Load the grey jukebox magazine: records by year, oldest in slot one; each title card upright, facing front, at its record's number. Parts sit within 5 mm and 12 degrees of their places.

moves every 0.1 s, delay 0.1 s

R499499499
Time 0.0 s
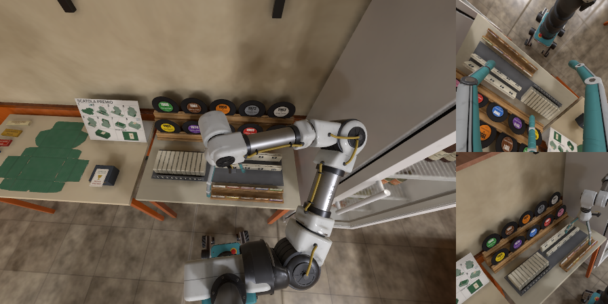C560 R491669324500600500401500489175t500404700i583548700m417548700e581610326 E494560

hold
R499500499
Re503499500
Re503496501
Re504493501
Re504492502
Re504491502
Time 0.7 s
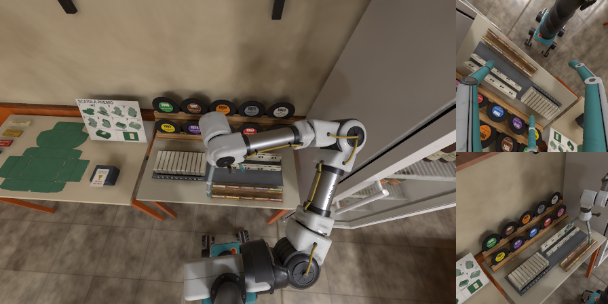C560 R491671324500600500401500489175t500404700i583548700m417548700e581610327 E494560

Re504490503
Re504488503
Re504487504
Re504487504
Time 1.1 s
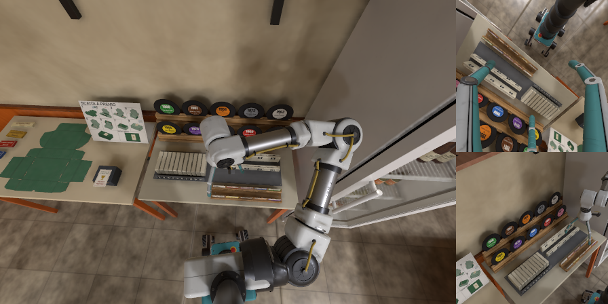C560 R491678326500600500401500489175t500404700i583548700m417548700e581613330 E494560

Re504486504
Re504486504
Re503486504
Re503487505
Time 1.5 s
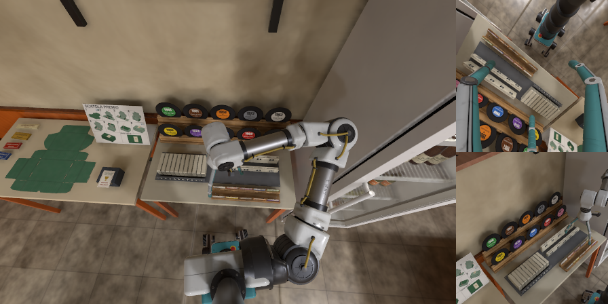C560 R490687328500600500401500489175t500404700i583548700m417548700e581618333 E494560

Re503487505
Re503487505
Re503487504
Re503488504
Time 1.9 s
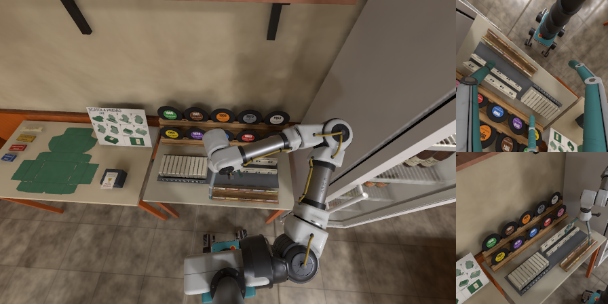C560 R490696329500600500401500489175t500404700i583548700m417548700e581622336 E494560

Re503490503
Re502491503
R499499498
Re502494502
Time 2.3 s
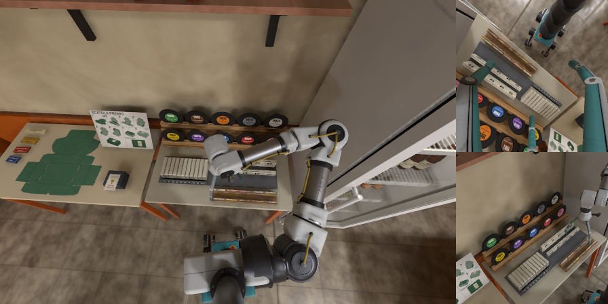C560 R490704329500600499401500489175t500404700i583548700m417548700e581626337 E494560

R499498498
hold
hold
hold
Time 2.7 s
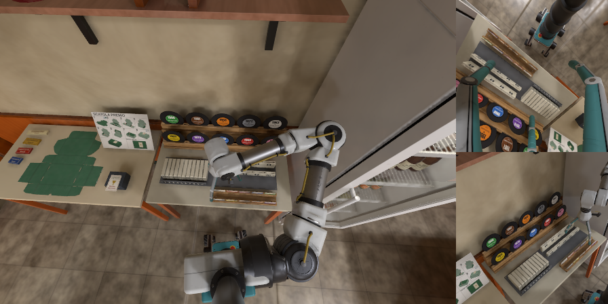C560 R490708329500600500401500489175t500404700i583548700m417548700e581629338 E494560

hold
R500498498
R503499496 B502502503
R508499493500501500500 B506504506
R512499492500502500500 B508506509
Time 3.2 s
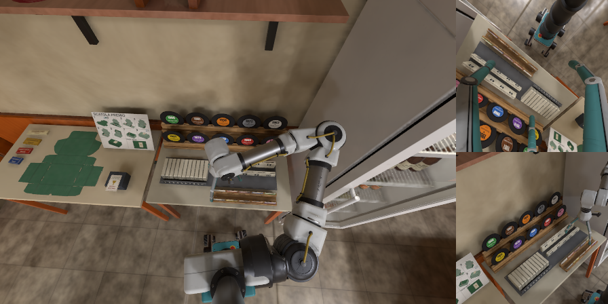C560 R490708329500600500401500489175t500404700i583548700m417548700e581629338 E494560

R514499491500503500500 B509507510
R514499489500503499500 B508507510
R513499489 B507505508
R509499492 B504503505
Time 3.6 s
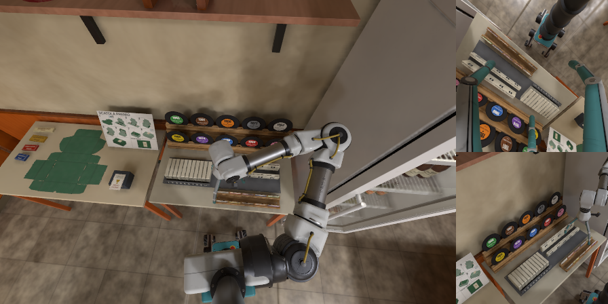C560 R495708326500600500400500491175t500404700i583548700m417548700e585629336 E494560

R506499495500501500500
hold
hold
hold
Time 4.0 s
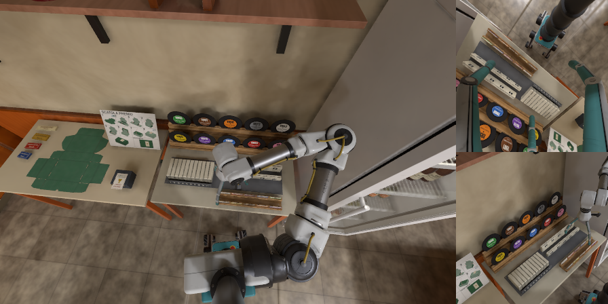C560 R498708325500600500400500492175t500404700i583548700m417548700e589629335 E494560

hold
hold
hold
hold
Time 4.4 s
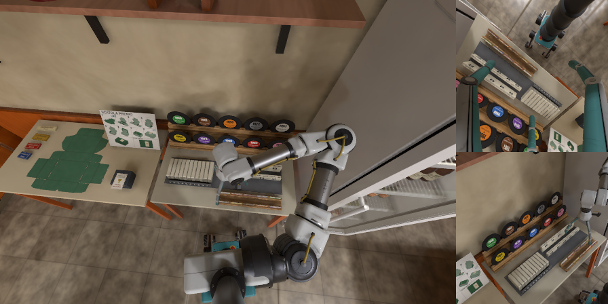C560 R498708325500600500400500492175t500404700i583548700m417548700e588629335 E494560

hold
E490501
E466503
E432507
E401510
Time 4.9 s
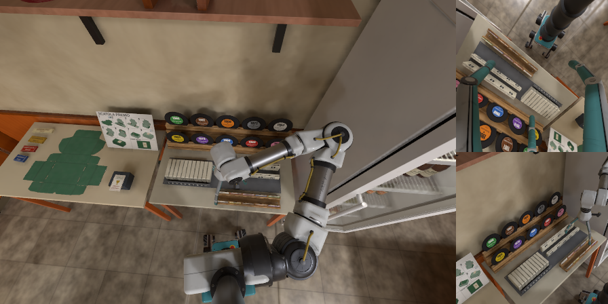C560 R491708325500600500401500485175t500404700i583548700m417548700e580629341 E490560

E381512
E378512
E394510
E426507
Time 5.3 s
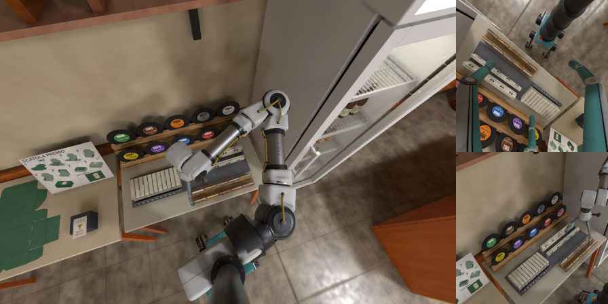C563 R456707314500600500415500447175t500404700i583548700m417548700e531628365 E466563

hold
hold
hold
hold
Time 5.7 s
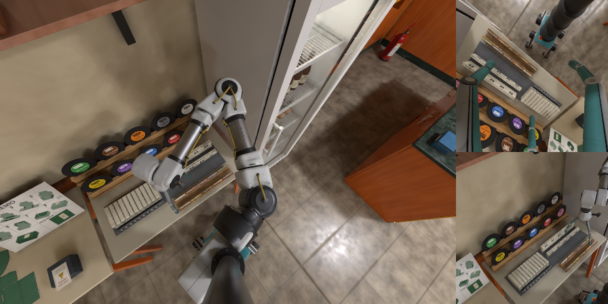C564 R438707301500600500431500427175t500404700i583548700m417548700e497628369 E452564

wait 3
R499499498
R494499499
R485498501500499501500
R473497503500498502500
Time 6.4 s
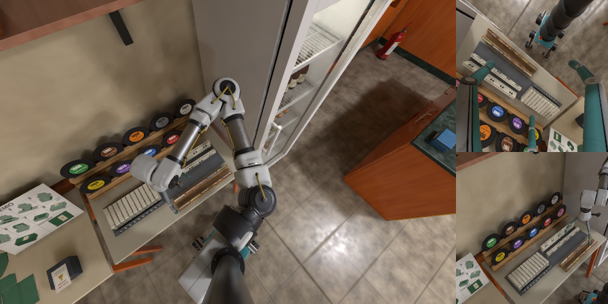C564 R436707301500600500432500427175t500404700i583548700m417548700e496628369 E451564

R460496505500497502500e484510498
R449496507499496503500e478514496
R439496510499495503500e472518494
R431498513500494503500e467522492
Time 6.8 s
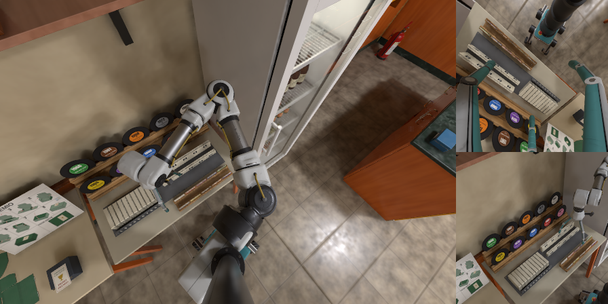C564 R422706303498600499435497424175t500404700i583548700m417548700e489631367 E451564

R425500516500494503500e462523488
R421504518501494503500e459526485
R421508521501494503500e459529483
R423513522501494502500e458532480
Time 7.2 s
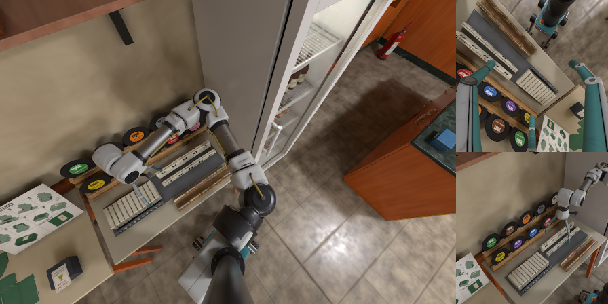C564 R401706308496600498439496421175t500404700i583548700m417548700e479636364 E451564

R427518523501494501500e458534477
R433523523501495500500e460534475
R441528523502495498500e461535472
R449531522502495497500
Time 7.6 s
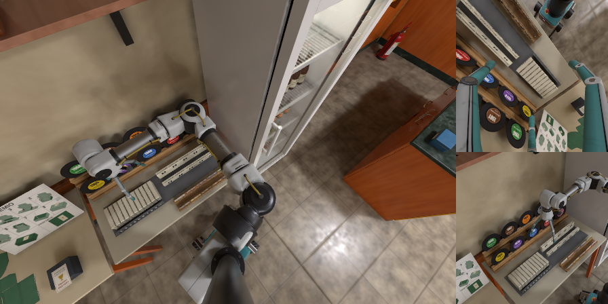C564 R379712315496600498444496417175t500404700i583548700m417548700e466646357 E451564

R458533520502495496500e468534470
R467534517501496496500e470532471
R475533513501496496500e475531473
R482531511501497495500e481525475
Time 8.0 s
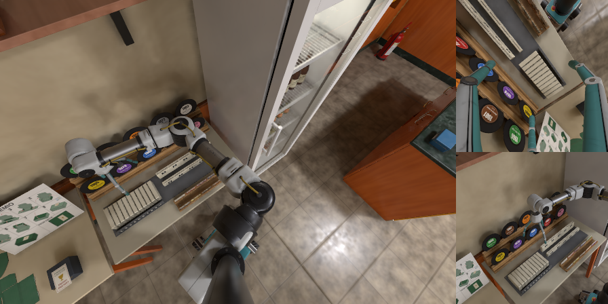C564 R366723322501600499448499414175t500404700i583548700m417548700e455656347 E451564

R488527508501497496500e483519479
R492522506500498496500e488516482
R496516503e491511488
Re494509492
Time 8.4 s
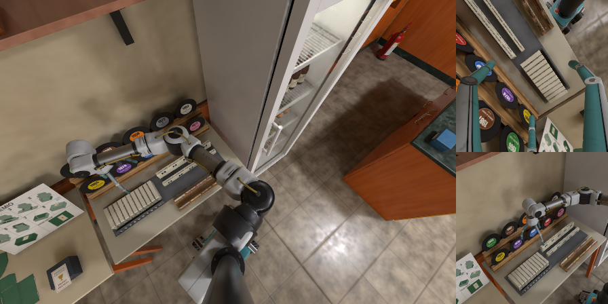C564 R363731325506600499451502413175t500404700i583548700m417548700e450662341 E451564

hold
hold
R500500498
hold
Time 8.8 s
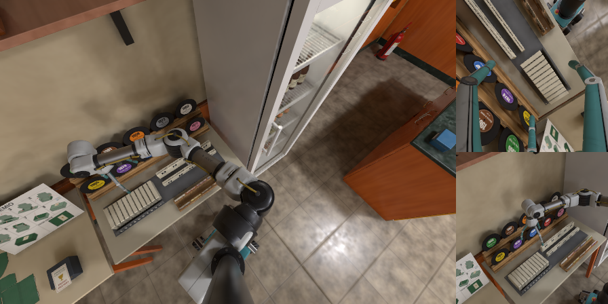C564 R362733326507600499451502413175t500404700i583548700m417548700e449665339 E451564

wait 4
R501498497
hold
hold
R501498498
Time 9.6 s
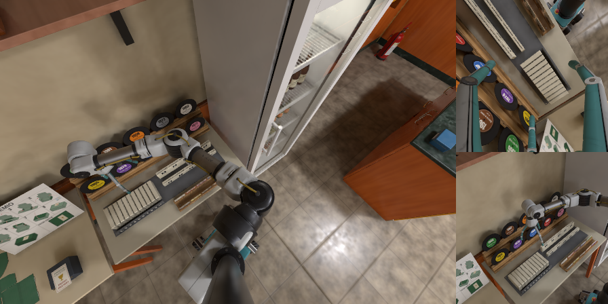C564 R362733325507600499451502413175t500404700i583548700m417548700e449665339 E451564

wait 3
R502499499
R503499500 B501501501
R505499501 B502502503
R507499501 B503502504
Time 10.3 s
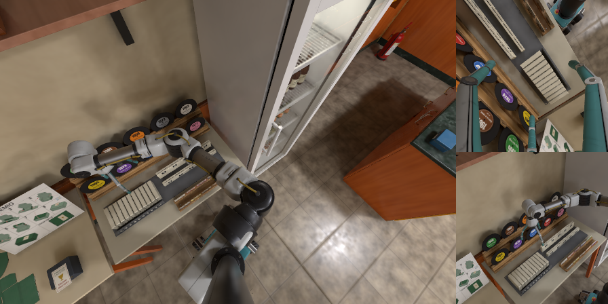C564 R363732325507600499451502413175t500404700i583548700m417548700e449665339 E451564

R508499502501501499500 B504503504
R511499503 B505503505
R514499505500502500500 B506504506
R516499506500502500500 B506504507
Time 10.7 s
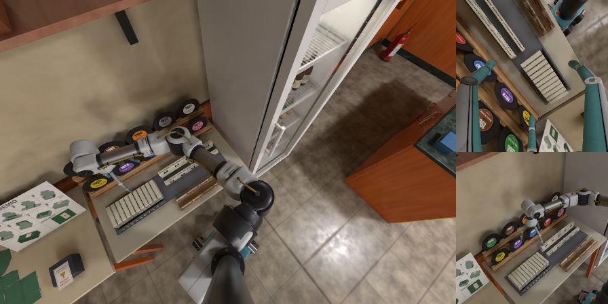C564 R366732327507600499451503413175t500404700i583548700m417548700e452666342 E451564

R519499508500502500500 B507505508
R520499508500502500500 B507506509
R522499508500503500500 B508507510
R523499508500503500500 B509507511
